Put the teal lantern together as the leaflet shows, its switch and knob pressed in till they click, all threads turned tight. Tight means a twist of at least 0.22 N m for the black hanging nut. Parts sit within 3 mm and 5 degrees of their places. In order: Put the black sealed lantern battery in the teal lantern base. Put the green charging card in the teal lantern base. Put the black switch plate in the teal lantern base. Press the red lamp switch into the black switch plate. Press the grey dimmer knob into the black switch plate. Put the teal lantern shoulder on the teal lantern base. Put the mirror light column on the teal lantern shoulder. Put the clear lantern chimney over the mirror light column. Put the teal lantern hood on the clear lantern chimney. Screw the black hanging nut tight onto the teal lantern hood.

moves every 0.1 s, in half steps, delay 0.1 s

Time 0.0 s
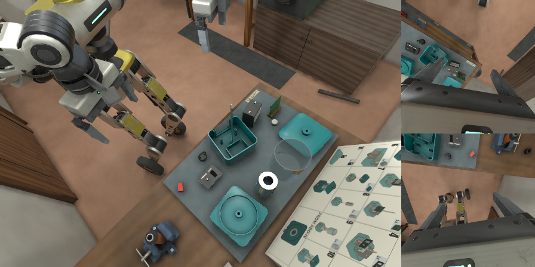C561 R443595313500600500457500410110e372540301 L501600381500600500542500591110e492558452

hold
B505500496
B518500485
B533499472
R504504495 B545498462
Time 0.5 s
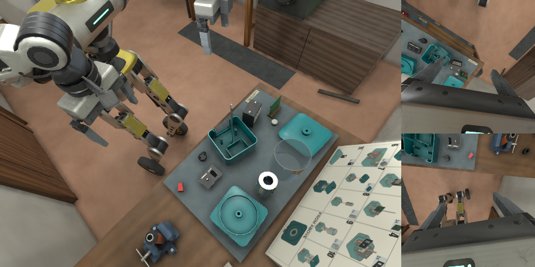C561 R445595308500600500453500411110e374540299 L505599373500600500546500589110e500558444

B551498458
L499500497 B549499460
B540499467
B525499478
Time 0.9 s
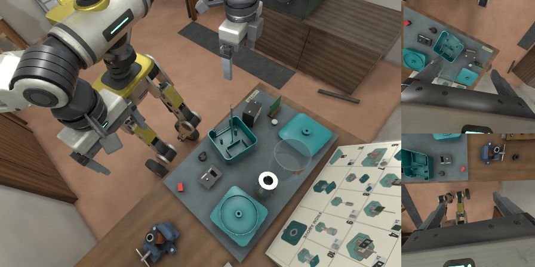C561 R451596290500600500442500418110e378540292 L519600347500600500557500582110e521558420

B509499491
R498496504 L497498505
hold
hold
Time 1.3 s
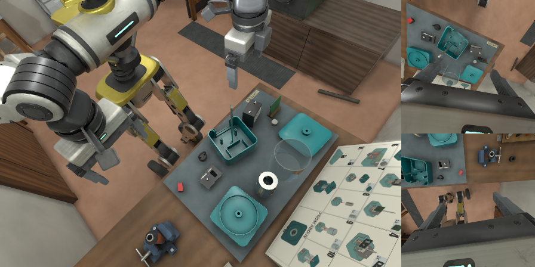C561 R450595290500600500442500419110e378540291 L519600346500600500558500582110e523558417

R501502498 L501500498
hold
hold
hold
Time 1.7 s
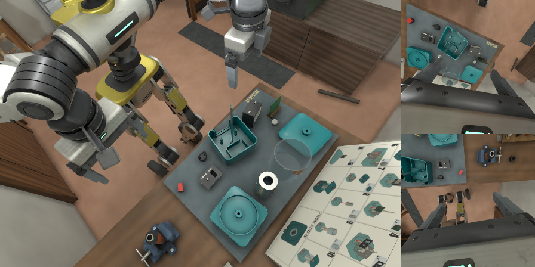C561 R450595290500600500442500419110e378540291 L519600346500600500558500582110e523558417

L500502500500498500496
L503510504500490504500
L504522509498480512486
L510542515496462520500
L516558520494444528483
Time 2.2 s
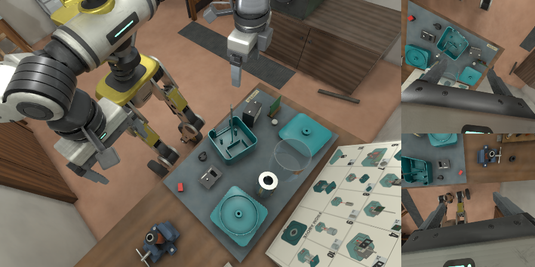C561 R450595290500600500442500419110e378540291 L520603347494600498548504588092e525562420

L518570526493432535500
L520576526493426539485
L521578525492424541500
L522576523492424541497e511552578
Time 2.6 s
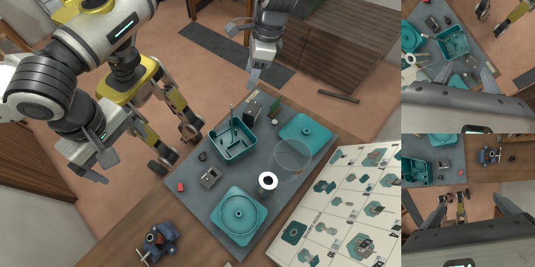C561 R450595290500600500442500419110e378540291 L524619353471594484494515599060e531575435

L524576524493424539500
L526574523491424538500
L527570521492430536500
L524560519494438533500
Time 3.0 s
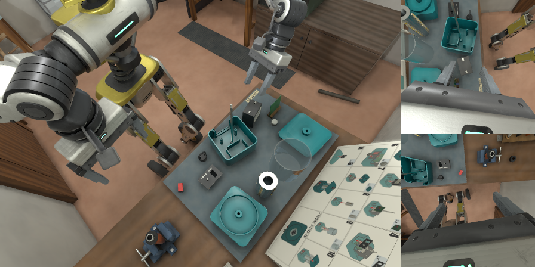C561 R450595290500600500442500419110e378540291 L530638358461580454432508572057e530586452

L518544514497456523500
L511526508498472512500
L505512503499486506500
L502504501
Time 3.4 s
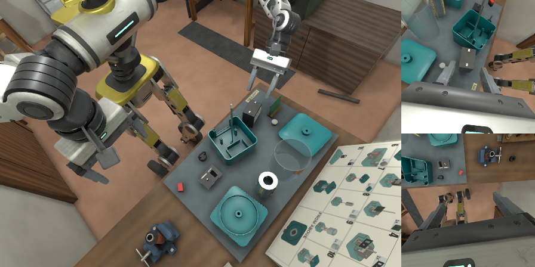C561 R450595290500600500442500419110e378540291 L533644361464575444416500554057e529591459

hold
hold
L498504499
L496512495
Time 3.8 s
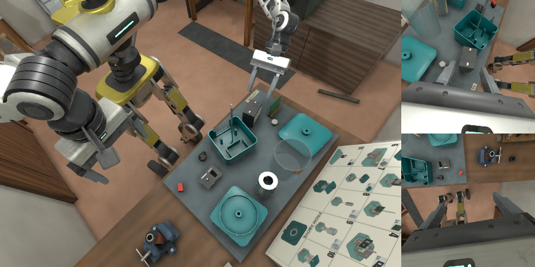C561 R450595290500600500442500419110e378540291 L533645360464574444415500553057e529591458

L492524489
L492532485498500499500
L491536484
L491532486
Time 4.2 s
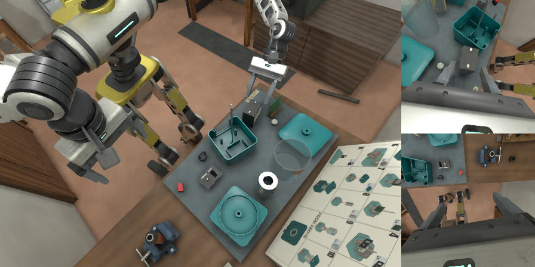C561 R450595290500600500442500419110e378540291 L531652357464574443416500554057e529594456

L494522490
L497512496
L498506499
hold
